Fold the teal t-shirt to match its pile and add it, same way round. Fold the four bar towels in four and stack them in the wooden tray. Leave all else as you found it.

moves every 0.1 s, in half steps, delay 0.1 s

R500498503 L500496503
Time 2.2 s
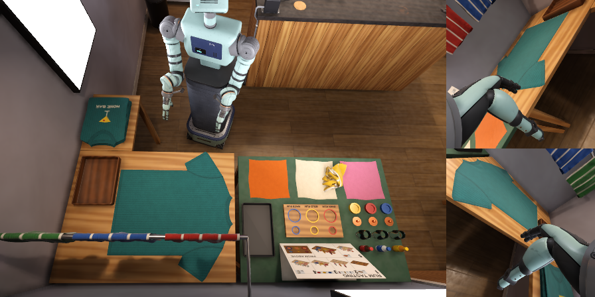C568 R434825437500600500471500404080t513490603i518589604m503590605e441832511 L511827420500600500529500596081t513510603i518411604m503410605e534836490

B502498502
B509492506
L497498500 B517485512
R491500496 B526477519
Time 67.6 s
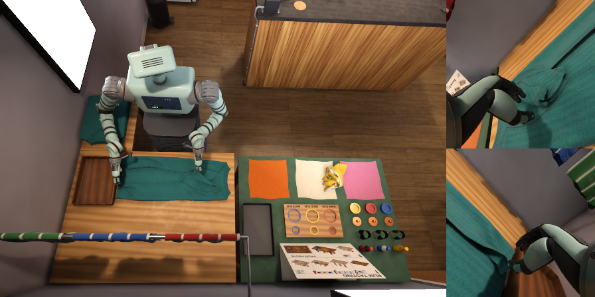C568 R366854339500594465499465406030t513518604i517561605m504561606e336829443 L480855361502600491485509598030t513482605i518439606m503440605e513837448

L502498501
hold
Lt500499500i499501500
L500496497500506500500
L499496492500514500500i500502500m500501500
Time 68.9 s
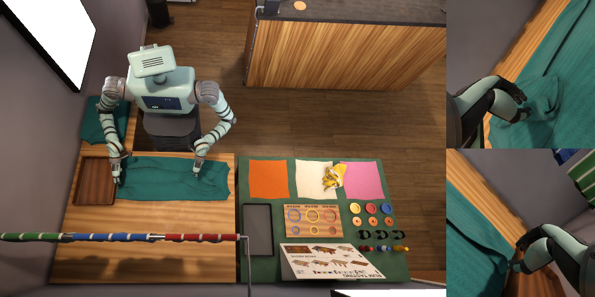C568 R366854339499594466499466406030t513518604i517561605m504561606e336829443 L478855352501600496526504597012t514472603i518449604m503445605e526834433

L491498474504530501500t499504502i500499501m500501501
L491500474504530501500t500499500i500501500m500501500
L492500473503530500500t501490497i499507498m500504499
L492498473503528500500t500498500i500501500m500504500
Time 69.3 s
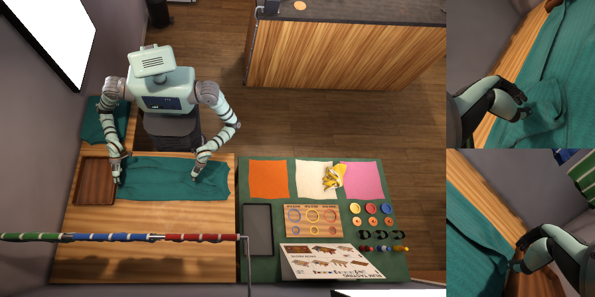C568 R366854339499594466499466406030t513518604i517561605m504561606e336829443 L476856346501600499548500588012t513473604i518450605m503446605e532830422

L491502471503524500500t500497500i500501500m500501500
L491512471503520500500t499505502i501497502m500500501
L490530476t500497499i500502499m500502499
L492546480t501487495i499509496m500506498
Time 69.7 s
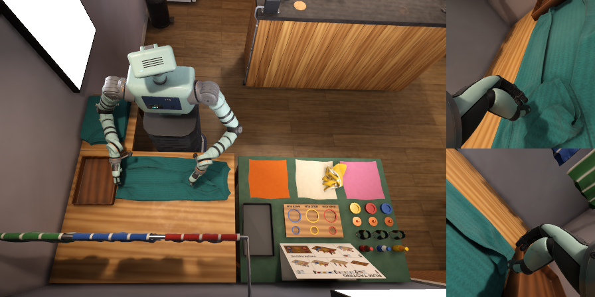C568 R366854339499594466499466406030t513518604i517561605m504561606e336829443 L473860338502600502562498578007t513470604i518451605m503449605e533827412

L495544489t500502501i500499501m500501501
L498532499i500495502m500499501
L500516503
hold
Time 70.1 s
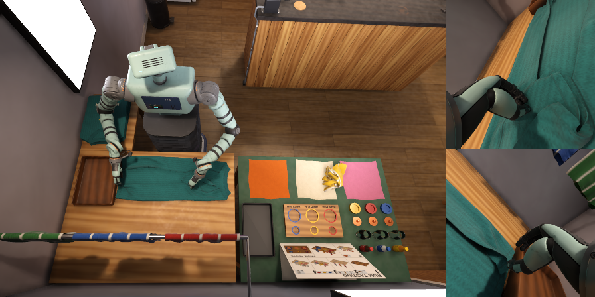C568 R366854339499594466499466406030t513518604i517561605m504561606e336829443 L473868337501600502562498578006t513470604i517451605m503451605e531829412

L502498501500502500500
hold
hold
hold
L502496504t500503500i500497500m500497500
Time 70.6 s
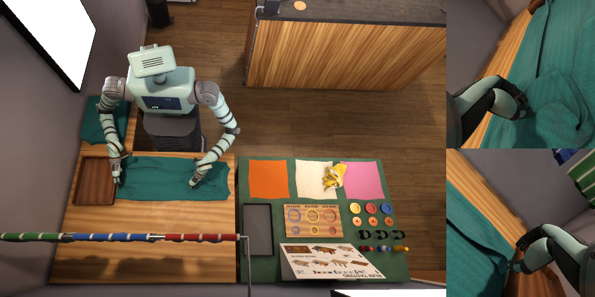C568 R366854339499594466499466406030t513518604i517561605m504561606e336829443 L473868337501600502563498578009t513471605i517450605m503450605e531828412

L503496507i500498500
L503496507t500505500i500495500m500495500
L504498505t500502500i500498500m500497500
L505498506t500505500i500495500m500495500
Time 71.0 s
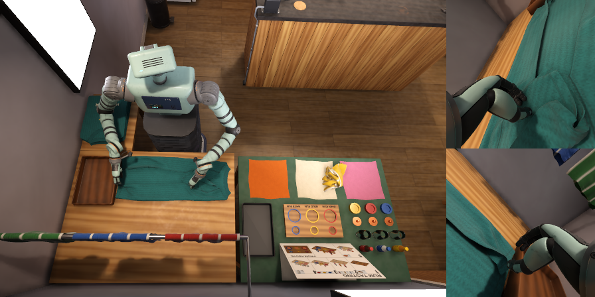C568 R366854339499594466499466406030t513518604i517561605m504561606e336829443 L473868337501600501563498578017t513475605i517446605m503446605e531828413

L504496508t500502500i500498500m500498500
L503496507t500506500i500494500m500494500
L504496505t500502500i500498500m500498500
L504496505t500507500i500494500m500494500
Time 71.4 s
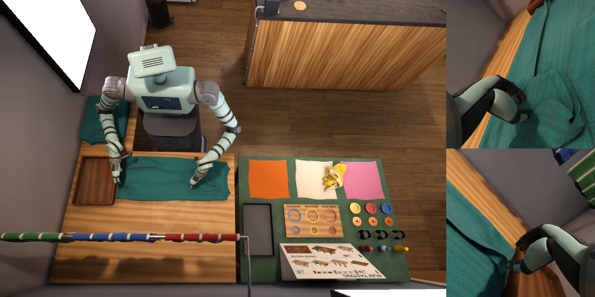C568 R366854339499594466499466406030t513518604i517561605m504561606e336829443 L474868338501600501563498578025t513479605i517442605m503442605e532828414

L504498508t500502500i500498500m500498500
L504498508t500507500i500494500m500494500
L505496506t500502500i500498500m500498500
L504496505t500507500i500494500m500494500
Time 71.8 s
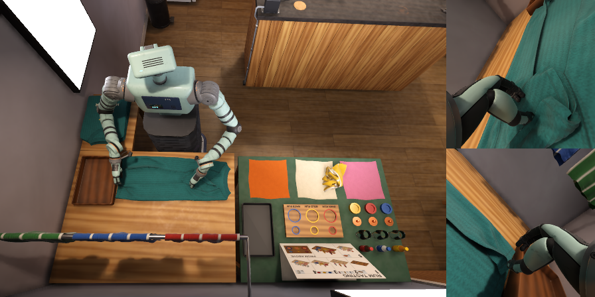C568 R366854339499594466499466406030t513518604i517561605m504561606e336829443 L475868340501600501563498578036t512485605i517436605m503436605e533828415

L503498507t500502500i500498500m500498500
L504498508t500507500i500494500m500494500
Lt500502500i500498500m500498500
L504496505t500507500i500494500m500494500
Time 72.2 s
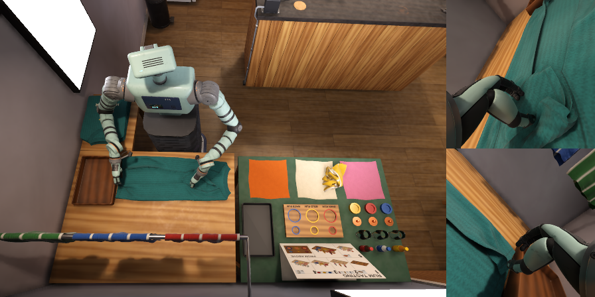C568 R366854339499594466499466406030t513518604i517561605m504561606e336829443 L476868341501600501563498578045t512489605i517432605m503432605e534828416

L504496508t500502500i500498500m500498500
Lt500507500i500493500m500493500
L504498505t501503500i500498500m500498500
L505498506t501507500i500493500m500493500
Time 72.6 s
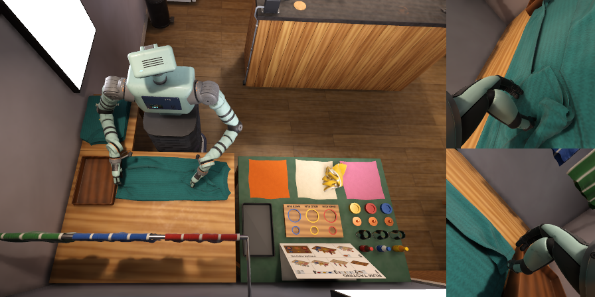C568 R366854339499594466499466406030t513518604i517561605m504561606e336829443 L476868341501600501563498578056t512494605i518426605m503426605e534828417

L504496508t500503500i500497500m500497500
L504496508t500507500i500493500m500493500
L504496505t500504500i500497500m500497500
L504496505t500506500i500494500m501494500
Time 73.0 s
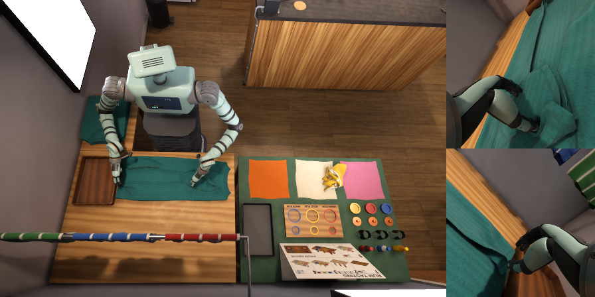C568 R366854339499594466499466406030t513518604i517561605m504561606e336829443 L477868343501600501563498578068t513501605i518420606m503420605e535827418

L504498505i500497500m501496500
L504498505t500505499i500495499m500494500
L505496506
L504496508t500505499i500495499m500495500
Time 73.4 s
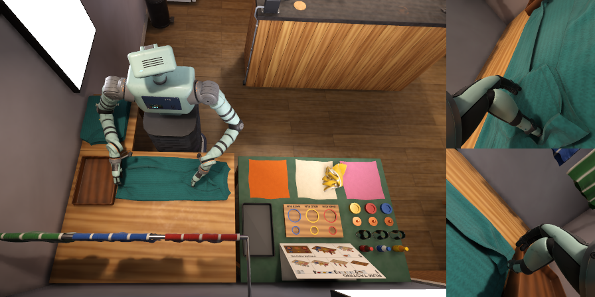C568 R366854339499594466499466406030t513518604i517561605m504561606e336829443 L478868343501600501563498578079t513506604i518415605m503415605e536827419

L503498507
L502498504
hold
hold
hold
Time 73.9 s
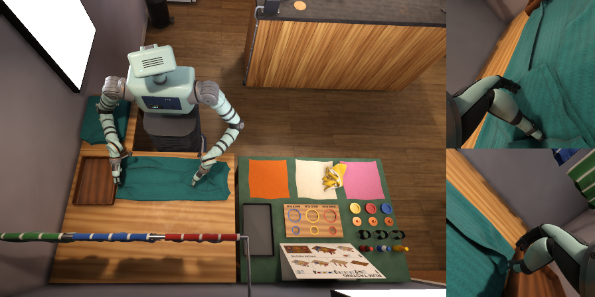C568 R366854339499594466499466406030t513518604i517561605m504561606e336829443 L479868344501600501563498578081t513510603i518411604m504411605e537827420

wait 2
R499494502 L506494509496500502500
R499490502 L513492516493500507500
R502484504 L521492525493500507500
R504482505 L529494535494500505500
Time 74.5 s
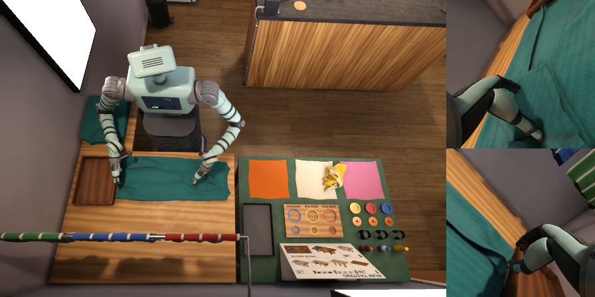C568 R366853339500594466499466406030t513518604i517561605m504561606e335829443 L481867346498600498563502578081t513510603i518411604m504411605e538826423

R505480506 L529494535
R509476509503500500500 L522494531t500497501i500503501m500503500
R511472508511506498500 L513482519t500494502i500505502m500501500
R515470506520514499500t500499500i500501500m500501500 L506470509t500497501m500502500
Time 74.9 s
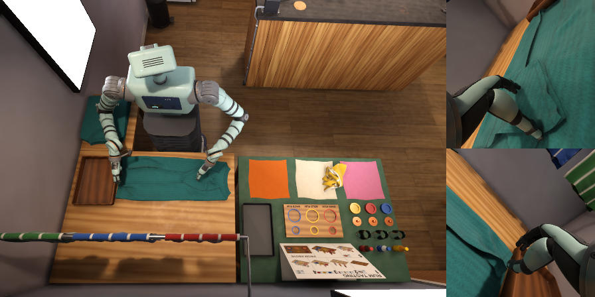C568 R367849340500595468498468405030t513518604i517561605m504561606e335829442 L486866353497600496563505578081t513509604i518412605m504412605e544823432

R515476506520516499500 L500462503t500498500
R514482505518514498500t500498500i500502500m500502500 L498460499501502498500t500490502i500506501m500505500e506494487
R512486504516514499500 L495460497t500499500i500499499m500502500
R509490504512514496500t500497500i500502500m500502500 L489462495501502498500t500497499i500502499m500505500
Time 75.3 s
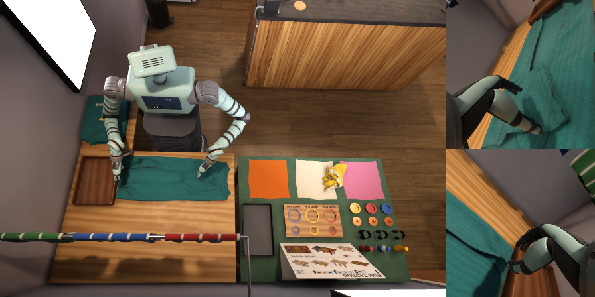C568 R371845342498598483486483403033t513516604i517563605m503563606e345834433 L486857353497600496563505577071t513501606i518420607m504416605e546821430

R508492506510514497500i500502500 L484464491504504498500i500503498m500505500
R508492506511512498500t500497500i500502500m500502500 L481466489t500496499i500504498m500507500
R507492505511512498500i500502500m500502500 L476466485501504498500t500495500i500503498m500505500
R505494503511514498500t500498500i500502500m500502500 L471466482501504498500t500494500i500505499m500505500
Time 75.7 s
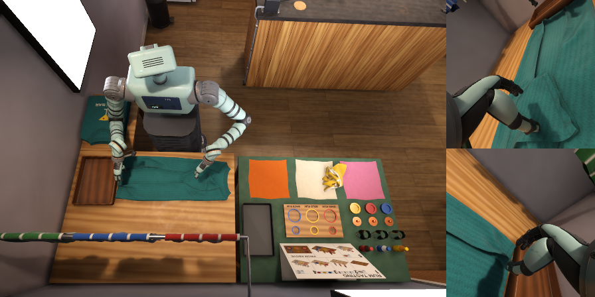C568 R372844343498600490477490403038t513514604i517565605m503565606e351837430 L483851351499600498565502576064t513499604i517425606m504422605e547820424

R505494503510514497500t500498500i500503500m500503500e532508479 L468468480501504498500t500494500m500505500
R502494504510512497500t500498500 L466470478501504498500t500495500i500505500m500505500
R500496503508510499500t500498500 L469476481501504498500t500495500i500504500m500505500
R500496503506508499500e509500487 L476482485m500505500
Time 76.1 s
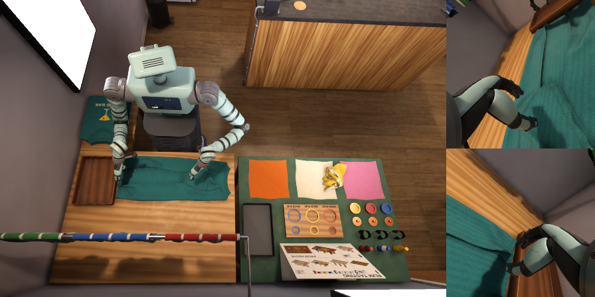C568 R373843343500600498467498406043t512512604i518567605m503567606e359838426 L476845346500600499567500574052t513493604i517430605m504428605e544820413

R500496503 L487488494t500491500i500506500m500503500
L497494500500500500500t500499500i501500500
Li500499500m500501500
hold
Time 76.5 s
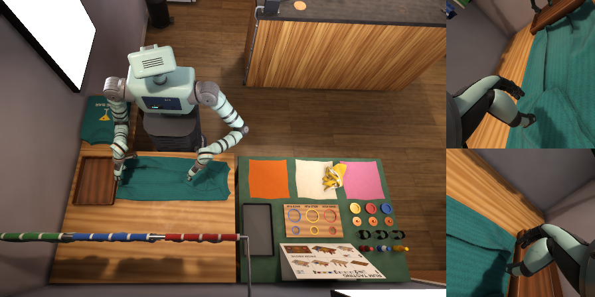C568 R373843344500600500465500406044t512511604i518568605m503568606e360839425 L474843345500600500568500574043t513488604i518434605m504431605e542819408

Li500499500
hold
R499498502 L498498503
hold
R498498503
hold
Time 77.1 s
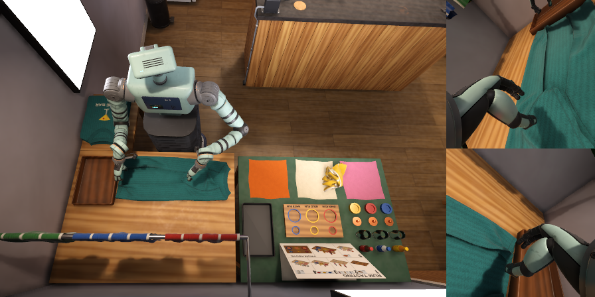C568 R373843343500600500465500406044t512511604i518568605m503568606e360839425 L474843345500600500568500574045t513490604i518432605m504432605e542819408

hold
hold
B500500497
B498500488
B496499474
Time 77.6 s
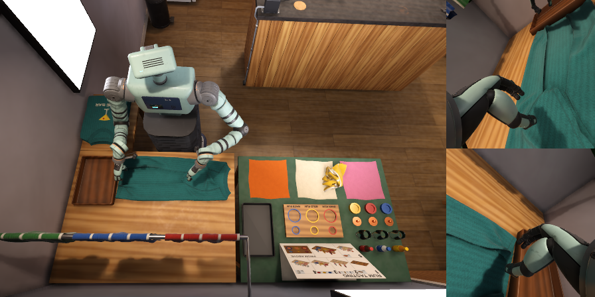C568 R373843344500600500465500406044t512511604i518568605m503568606e360838425 L473843345500600500568500573045t513490604i518432605m504432605e542819408

B494499461
B492499450
L498496503 B491499441
B490499434
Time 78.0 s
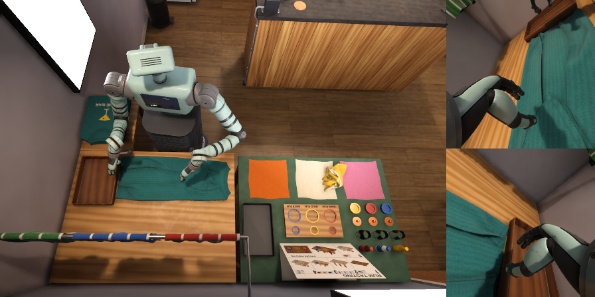C568 R362843354500600500454500411044t512511604i518568605m503568606e358839436 L462843343500600500576500565045t513490604i518432605m504432605e538819399

B489499429
B489499426
B489499427
B489499430
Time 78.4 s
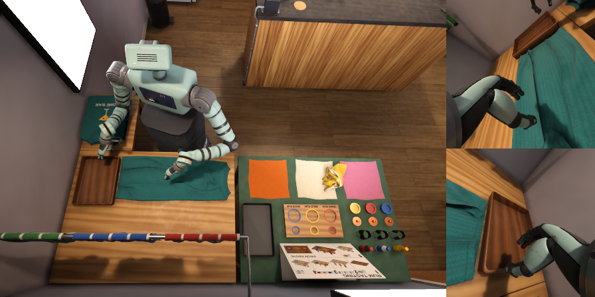C568 R345843376500600500436500423044t512511604i518568605m503568606e358839457 L440843345500600500588500548045t513490604i518432605m504432605e526819383

B490499436
B491499444
B493499454
B495500465
